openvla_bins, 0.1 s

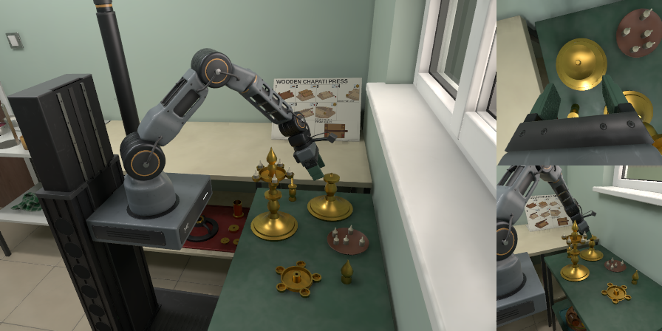R 242 16 1220, 51 81 28, -23 44 -87, 71. Base. Camera 757, -6 -88 -47

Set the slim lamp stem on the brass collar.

117 126 136 129 117 136 126 128 128 128
